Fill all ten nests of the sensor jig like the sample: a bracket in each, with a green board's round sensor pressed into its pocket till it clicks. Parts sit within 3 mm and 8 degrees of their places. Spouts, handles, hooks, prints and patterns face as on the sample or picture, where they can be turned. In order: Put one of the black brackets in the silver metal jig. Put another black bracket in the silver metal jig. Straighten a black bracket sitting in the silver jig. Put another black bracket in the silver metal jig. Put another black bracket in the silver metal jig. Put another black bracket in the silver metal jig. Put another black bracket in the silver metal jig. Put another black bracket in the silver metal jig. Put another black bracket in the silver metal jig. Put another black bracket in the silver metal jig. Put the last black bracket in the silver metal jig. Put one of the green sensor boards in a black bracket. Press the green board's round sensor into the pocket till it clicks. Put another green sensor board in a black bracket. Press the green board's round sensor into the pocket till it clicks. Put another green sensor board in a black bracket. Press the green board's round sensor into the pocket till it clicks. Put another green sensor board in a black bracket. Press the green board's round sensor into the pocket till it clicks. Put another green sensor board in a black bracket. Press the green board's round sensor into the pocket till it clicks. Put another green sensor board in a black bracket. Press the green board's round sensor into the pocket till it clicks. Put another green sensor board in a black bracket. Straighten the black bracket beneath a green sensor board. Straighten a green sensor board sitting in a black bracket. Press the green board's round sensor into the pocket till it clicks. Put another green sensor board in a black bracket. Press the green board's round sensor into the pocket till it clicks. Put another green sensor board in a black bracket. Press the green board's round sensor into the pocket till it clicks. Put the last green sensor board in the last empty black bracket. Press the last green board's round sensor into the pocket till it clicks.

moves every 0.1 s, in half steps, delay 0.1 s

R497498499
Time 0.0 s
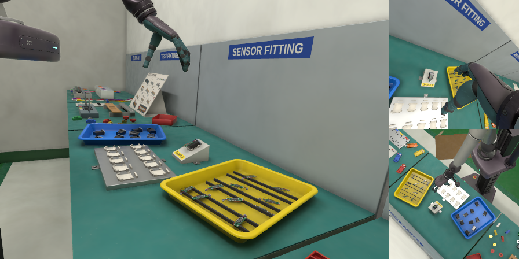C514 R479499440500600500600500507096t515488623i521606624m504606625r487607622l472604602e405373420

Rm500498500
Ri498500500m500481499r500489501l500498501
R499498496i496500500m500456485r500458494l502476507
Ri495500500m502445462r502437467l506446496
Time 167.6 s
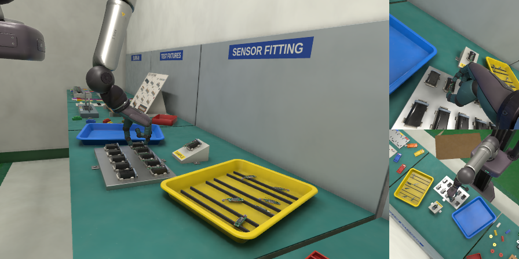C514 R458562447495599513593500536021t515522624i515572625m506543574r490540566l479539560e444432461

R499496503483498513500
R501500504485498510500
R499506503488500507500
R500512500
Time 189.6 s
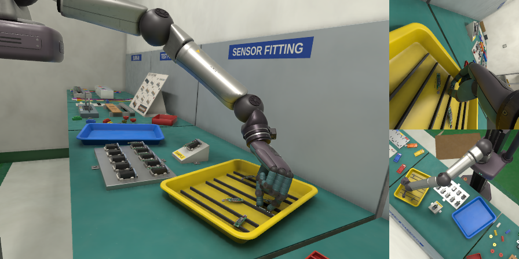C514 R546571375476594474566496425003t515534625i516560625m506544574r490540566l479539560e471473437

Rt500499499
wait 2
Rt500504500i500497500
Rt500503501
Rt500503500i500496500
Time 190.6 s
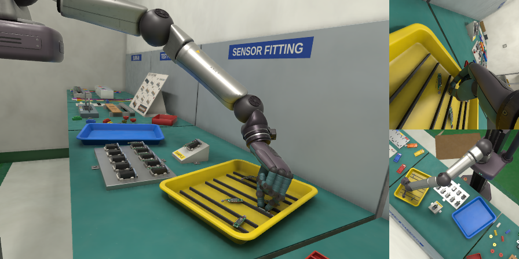C514 R546571375476594474565496425000t514538624i516555626m506544574r490540566l479539560e471473437

Rt501503499i500497499
Rt501508497i501492497m500500498r500500498l500500498
Rt502512496i502488496m500500497r500500497
Rt501509497i501491497m500500497l501500497
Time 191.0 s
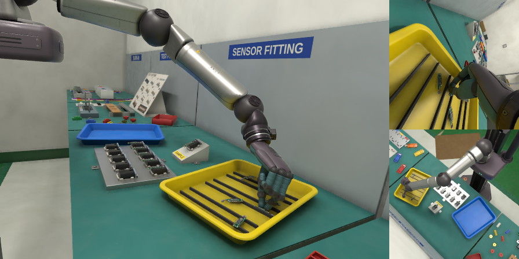C514 R546571374476594474565496425000t514540624i516553626m506544574r490540566l479539559e471473437

Rt501507498i501493498m500500497r500500497
R497498499m500500497r500500497l501500498
R498492501m500500497r500500497l500500498
R498484501m500500497r500501498
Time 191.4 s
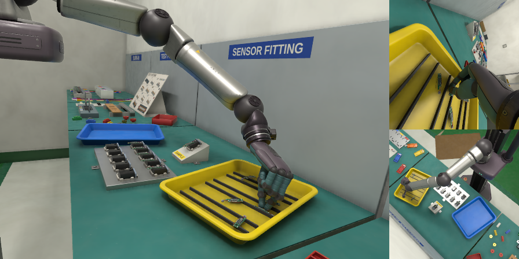C514 R546571374476594474565496425000t514540624i516553626m506544570r490540562l479539556e471473437

R500474500
R498468501r500501499l500501499
R498474501
hold
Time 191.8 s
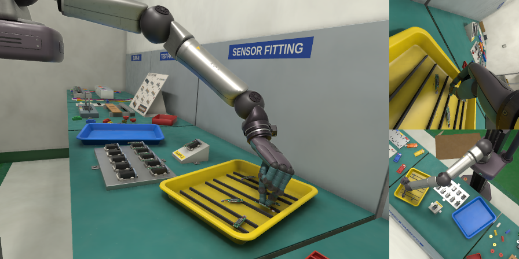C514 R546568374476594474566496425000t514540624i516553626m506544567r490541560l479539555e471470438

hold
hold
R497482499
R492462501502498499500
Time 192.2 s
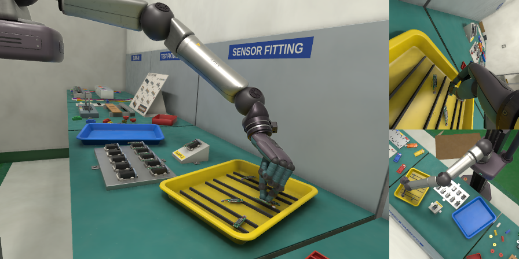C514 R546566375476594474566496425000t514540624i516553626m506544567r490541560l479540554e471469439

R466448506509486501500
R430446513518472502500
R389462522527456505500
R359480529534446505500t501508498i501492497m500500499r499501499
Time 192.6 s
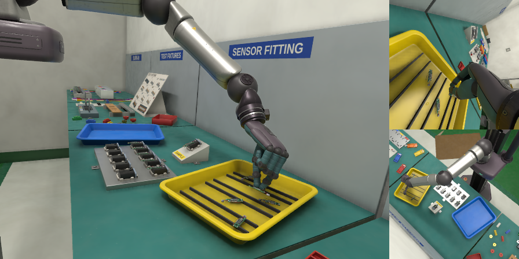C514 R540558376478595478572501431000t514540624i516553626m506544567r490541560l479540554e471457442

R342494533537438503500t502509497i502491497m500501498l500501499
R339498536539434501500t502511496i502490496r500501498l500501498
R342498539540432498500t502512496i502489496m500501498r500501498
R344496541539432496500t502513496i502487495m500500498r500501498l500501498e458416253
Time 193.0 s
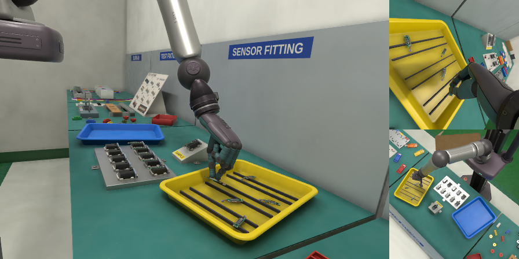C514 R514557382481598491592514462000t514540624i517553626m506545565r490542558l478541553e470426425

R344496539540432492500t502514495m500500498e443454261
R344496539539432490500r500501499
R341498538540434487500
R341500538538434486500
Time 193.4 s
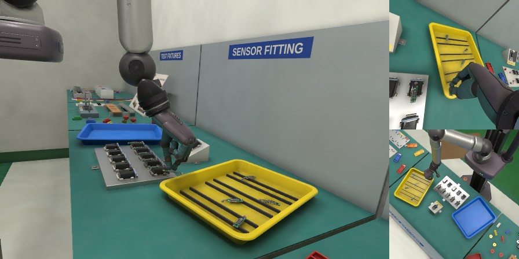C514 R485557390487599507599512510000t514541624i518553626m507545563r490543556l478542551e459415379

R344502534537436484500
R356504532532442484500
R388516525525456487500
R426528515516472492500
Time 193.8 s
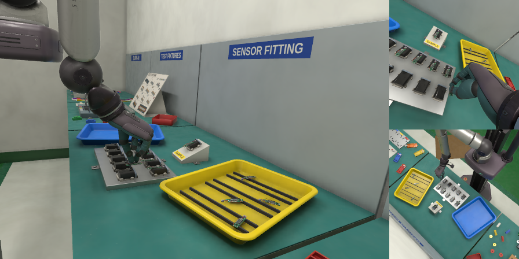C514 R462557396493597521590497544000t514541624i518553626m507545563r490543556l478542551e448422357

R462528506
Rt502509497i500490496
R494508500t502506498i500493498r500499500
Rm500500502r500499501l501499501
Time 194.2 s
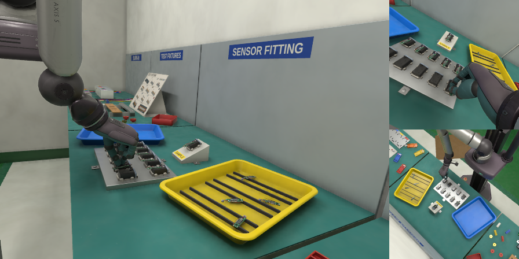C514 R457560397493597524587494549000t514540624i516553626m507545563r490543556l478542551e447427353

Rr500499502
R498500501t501506498m500500502l501499502
hold
hold
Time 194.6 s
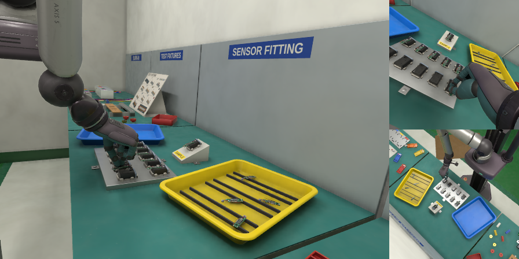C514 R457561397492597524587495549000t514540625i517552626m506545565r490542558l479541553e448427353

R498500501
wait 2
R499506503500504500500
R500510504501506502500
R500514504501506502500
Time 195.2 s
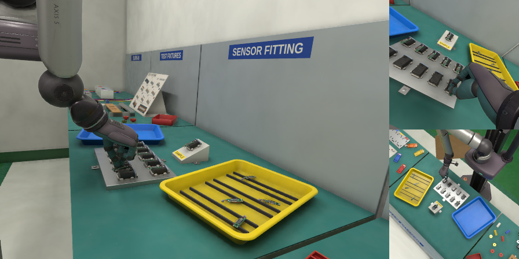C514 R457561397493597524588495548000t514540625i517552626m506545565r490542558l479541553e448428353

R499512503
R499508503498502501500
Ri500495498m500499501r500500501
Rt501504499i500498499m500499503r500500502l500500502
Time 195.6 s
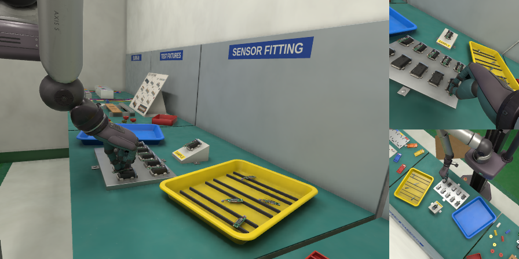C514 R457563398492597524589496546000t514540625i517552626m506545565r490542558l479541553e448430353

Rt501498500i499507501m500500506l501499504
Rt501495499i498512501m500500506r500497504l500499503
Rt501495499i498513501m500500506r500498504
Ri499507500r500499504l500500502
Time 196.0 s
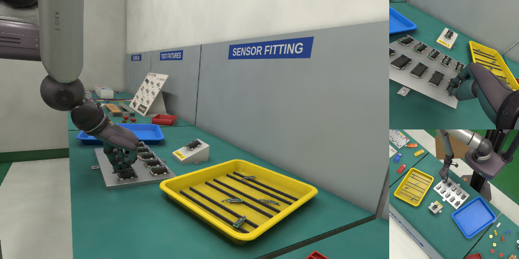C514 R457563398492597524589496546000t515537624i516557627m506544572r490540562l479540557e449430353

Rt500498500i500502499r500500502
Rr500500502l500500502
Rt500494500i500506499
R498494501t500488501i500512500
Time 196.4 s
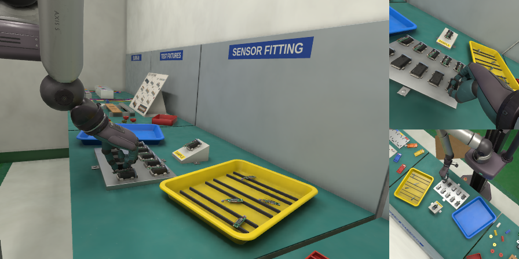C514 R457563398492597524589496546003t515534624i516560625m507544574r490540565l479540559e449430353

R498490501i499510500l500499501
hold
Rt500498500
hold
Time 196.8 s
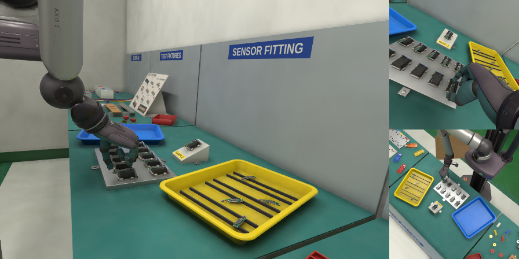C514 R457562398492597524589496546020t515522625i515571625m507544574r490540566l478539560e448429353

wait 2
R500498500494500500500
R503498501486500503500
R503496503480498503500
R503498503476498505500
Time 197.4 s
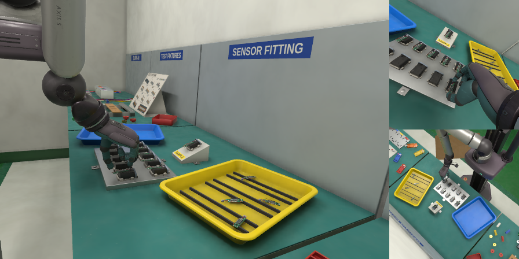C514 R458562398491598518589500546020t515523625i515571625m507544574r490540566l478539560e450427356

R503498501474498505500
R503498501474498505500
R503502501479500506500
R501506502484500504500
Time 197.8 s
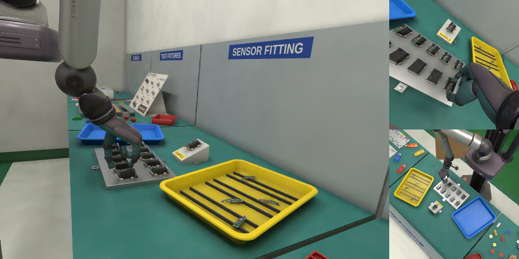C514 R458562397488599505588508546020t515523625i515571625m507544574r490540566l478539560e455424364

R501512502
R498514501
hold
Ri500502501
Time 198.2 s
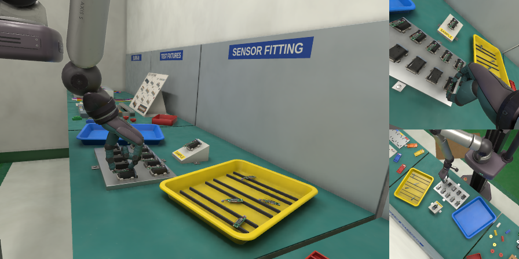C514 R459563397487599501588511546019t515523625i515569624m507544574r490540566l478539560e459424369

hold
Ri500504502
hold
Ri500505501
hold
Ri499506501
R496510501i499506501
R496514501i499507501
R498516501
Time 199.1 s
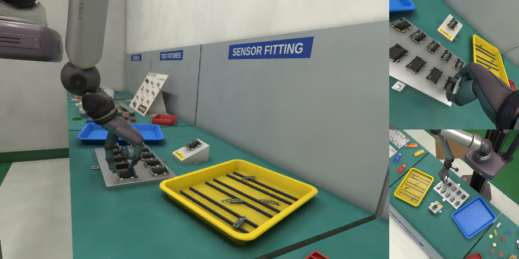C514 R459563397488599501588510546019t515523625i515569625m507544574r490540566l478539560e458424369

Ri499508502
Ri499509502
Ri499510502
Ri499511502
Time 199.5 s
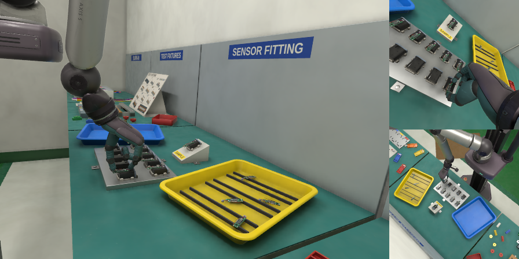C514 R459563397488599501588510546018t515523625i515568625m507544574r490540566l478539560e458424369

Ri499512502
hold
Ri499513502
hold
Ri499514502
R496508501
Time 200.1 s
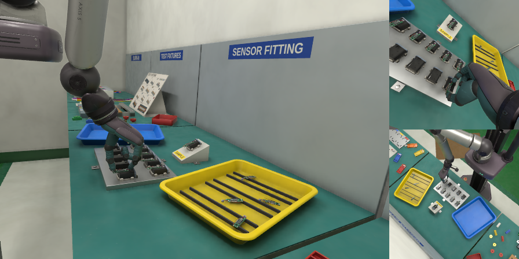C514 R459563397489599501588510546019t515523625i515569625m507544574r490540566l478539560e458424369

R494500502i499514502
R494496502501502502500
R496494500506504500500
R497494497511506496500i501502499
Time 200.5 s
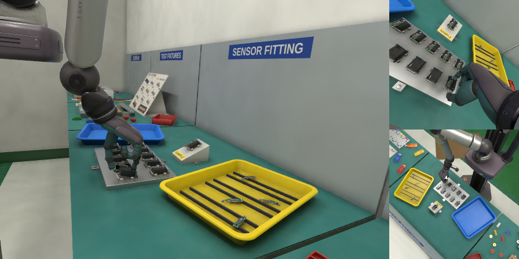C514 R458563397488599501589510545024t515523625i514579627m507544574r490540566l478539560e458424369

R496496495515508494500i501494499
R496498495516510492500i501491499
R496498495518510491500i500492499
R494498496518510491500
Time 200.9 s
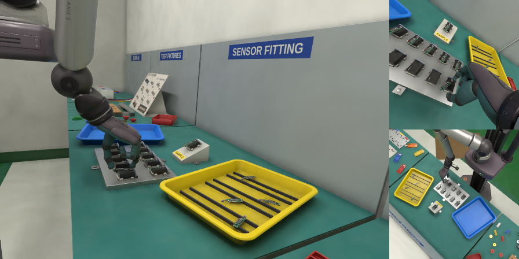C514 R458562397492599510591503541022t515522625i515575626m507544574r490540566l478539560e454425362

R494498496519510493500
R495498498513508495500
hold
hold
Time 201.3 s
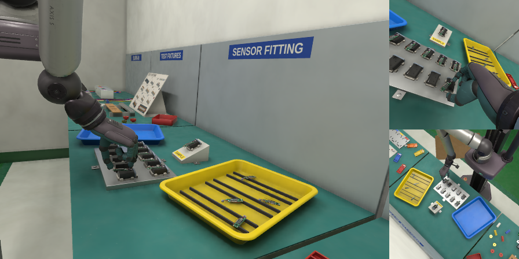C514 R458562396496598520593496536021t515522625i515572625m507544574r490540566l478539560e449428355

hold
hold
R498500501499508498500t500502500i500497500
R497500503500516496500t500504499i500496499m500500499l501500499
R496500508503530490500t500501500i500499500m499500500l501500500
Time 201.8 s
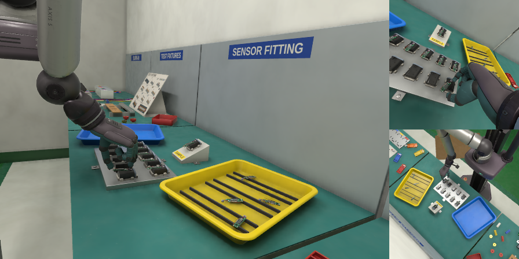C514 R458562396497598520594495534019t515523625i515571625m507544574r490540566l478539560e449429354

R496500512504540488500i500499500
R496500512506546487500t500499500m500500501
R495500510506548487500e482562464
R495502510508548486500
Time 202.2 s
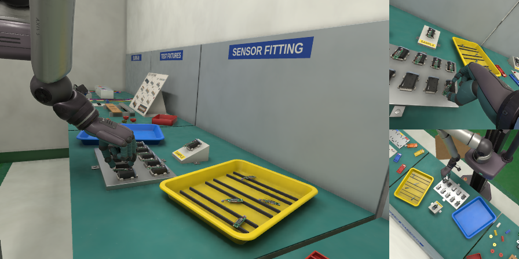C514 R458562398510597522599488508017t515524624i515569625m506544574r490540566l479539560e447437349

R496502512510546486500
R496502512512546487500
R496500512515546488500
R495502510513540489500
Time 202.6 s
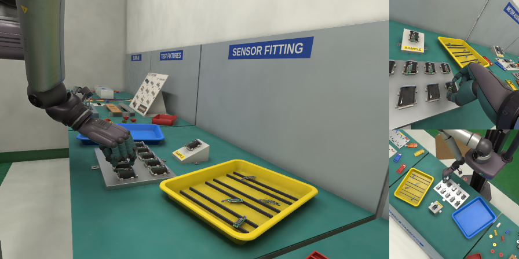C514 R458562400522595524597481484017t515524624i515569625m506544575r490540566l479539560e444447344

R496506508512532491500
R498510505506520493500
R499514503
R501514502
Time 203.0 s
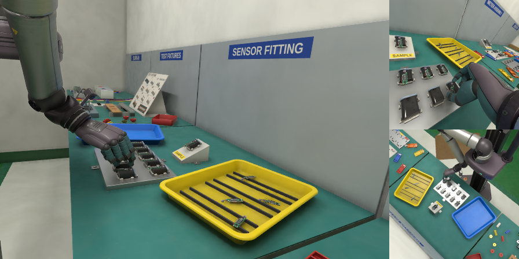C514 R458563401532592525591478465017t515524624i515569625m506544575r490540566l479539560e439460340

R501514502
hold
hold
hold
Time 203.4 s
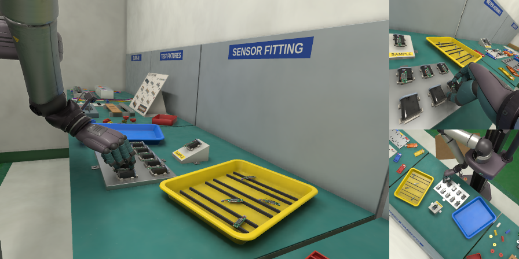C514 R458565402532592525591478465017t515524624i515569625m506544575r490540566l479539560e440462341

R499500498500492500500
R499502496500484500500
R500500494500474500500
R498500494500468500500e508458505
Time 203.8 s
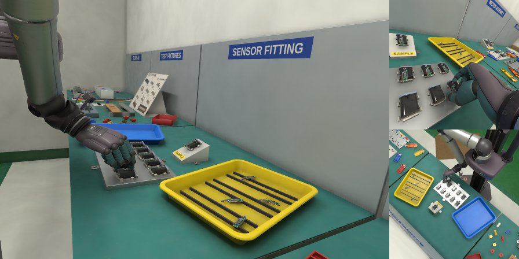C514 R458565401531592526593478470017t515524624i515569625m506544575r490540566l479539560e440460341

R499500492500462500500
R499500492500460500500
R500500489500460500500
R499500492501462502500
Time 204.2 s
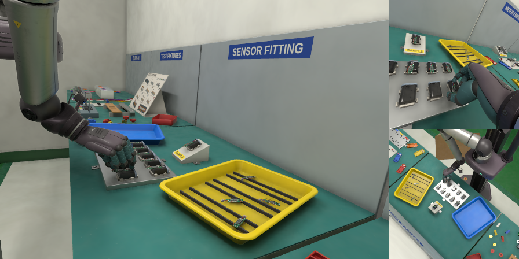C514 R458565400524592532597477491018t515524624i515569625m506544575r490540566l479539560e442453342

R501500491501464502500
R500500494500468500500
R500500496500474500500
R499500498500480500500
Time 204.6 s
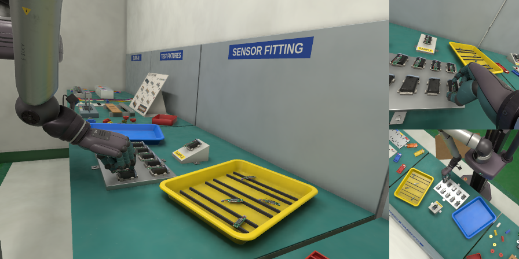C514 R458565399517592536597478511018t515524624i515569625m506544575r490540566l479539560e444446345

hold
hold
hold
hold
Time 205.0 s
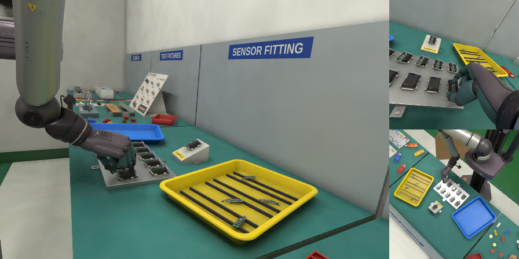C514 R458565399514592538596478517018t515524624i515570625m506544575r490540566l479539560e446444346

R500496500493500505500
R501494502488500509500
R501492504481498513500
R500492506480498516500
R500490506478498517500
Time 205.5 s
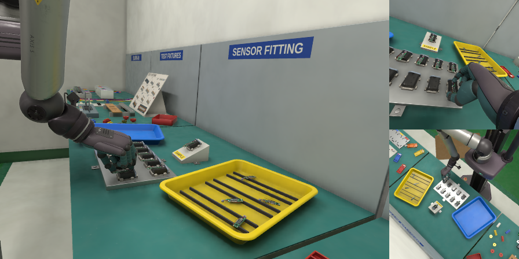C514 R458565398510594533597483519018t515524624i515569625m506544575r490540566l479539560e448441349

R500490506478498517500
R500490504477498517500
R500492504477498517500
R500490504477498517500
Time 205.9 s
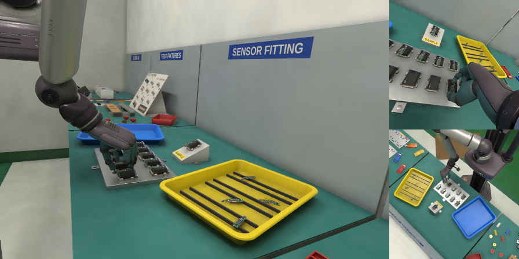C514 R458563399499598519598497521018t515524624i515569625m506544575r490540566l479539560e455431360

R502492506478498517500
R501496504481500513500
R501502504485500512500
R498508501490500508500e515500529
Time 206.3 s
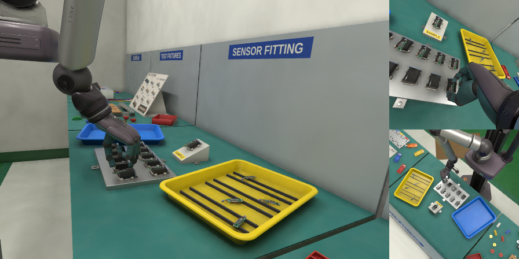C514 R458562399490599507597509522018t515524624i515569625m506544575r490540566l479539560e460426371

R498512501e510508511
hold
R497508499
hold
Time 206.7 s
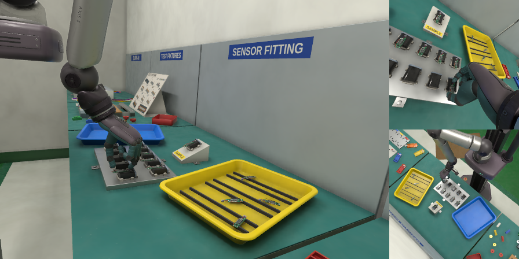C514 R458563399487599504597511521017t515524624i515569625m506544575r490540566l479539560e461426373

hold
Ri500501501
Ri499501501
R494498500i499502501
R494482500
R512466493500502500500t500505500i500501500
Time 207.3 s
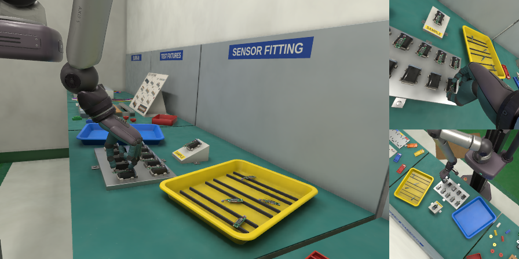C514 R458563399488599504597511521018t515524624i515569626m506544575r490540566l479539560e461425373

R546456485503506497500
R583460476506510493500
R617476465509514490500t500504500
R638490457513516489500t500504500
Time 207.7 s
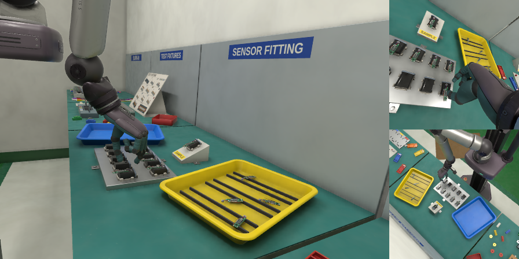C514 R464557397489599505598510519013t515528624i515569625m506544575r490540566l479539560e458418372

R647498454513518489500
R649498453515518488500t499500500i500498500
R648498456513518489500t500504499i501493499m500500498r500500499l500500499
R648498456515518488500t500501500i500495500m500500499r499500500l500501500
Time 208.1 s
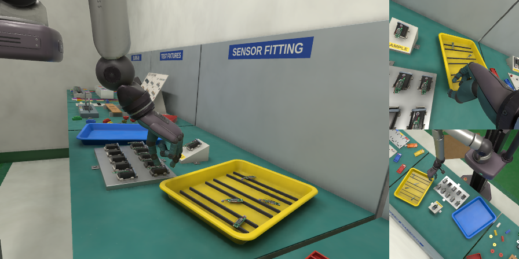C514 R492556389497599515600502509009t515532624i515568625m506544575r490540566l479539560e453420363

R648498456515520490500i500496500
R643502455514518491500i500497501m500500501r500500501
R636508458514518491500i500499500
R607520467510514492500t500506498i500494498m500500499r500500499l500500499
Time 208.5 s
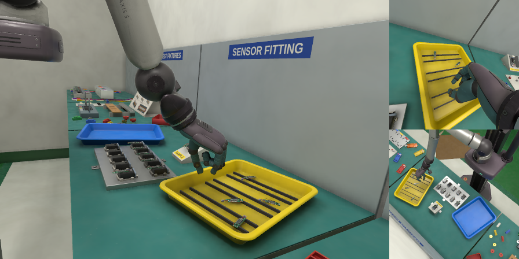C514 R515556383503597522600497499006t515533624i516564626m506544574r490540566l479540560e450428356

R567532479t500502500i500496499m499500500r500500499l500499500
R529534491503504497500t500505499i501493499m500500499r500500498l500500499
Rt500507498i501491498m500500497r500500497l501500497
Rt500497501i500502501m500500501r500500501l501500500
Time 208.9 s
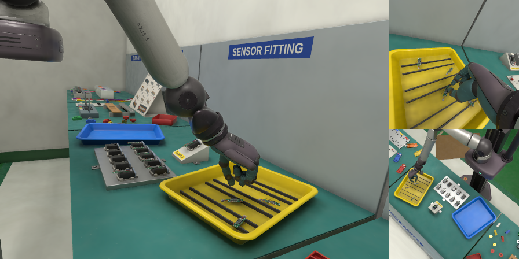C514 R529562378507596527600494493000t515537623i516557624m506544573r490540565l479539559e450442350

Rl500500501
Rm500500502r500500502
Rl500500501
R496502501
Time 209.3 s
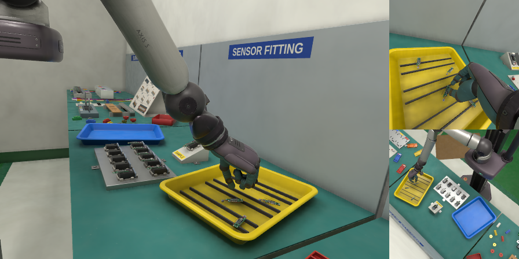C514 R529562378508596527600494492003t515534624i516559625m506544574r490540566l479539559e450443350

R495516504502500499500
R492534507504500499500
R493542509506500498500
R494540507
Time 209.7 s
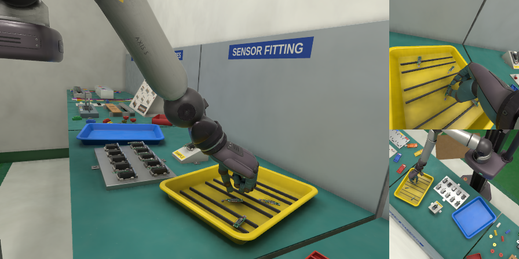C514 R529567379508596528600494492003t515533625i516560626m506544574r490540566l479539560e449448349

R497524503
hold
Ri499501500
hold
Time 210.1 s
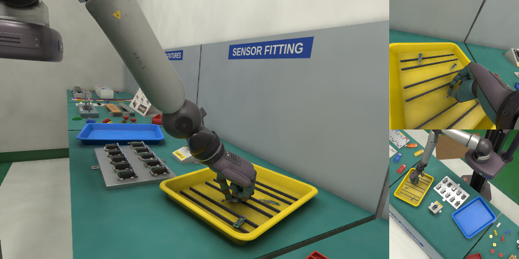C514 R529570379509595529599493492003t515534624i516559625m506544574r490540566l479539560e449451348

Ri499502500
Rt499499500
hold
Rt499505500i500496500
